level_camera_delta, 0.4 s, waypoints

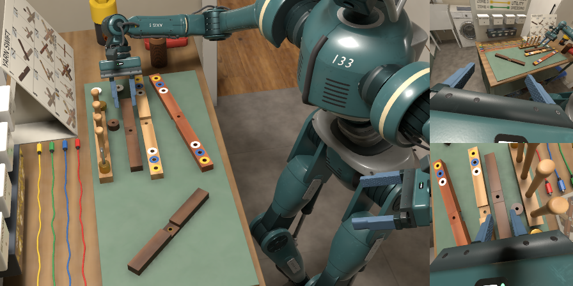R -250 1143 1375, 11 81 -57, -98 0 -19, 36. L 268 891 787, -89 39 23, 29 11 95, 110. Base. Camera 1221, 0 69 73, 100 0 0

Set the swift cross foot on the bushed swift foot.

R503548503501499501500 B500500500
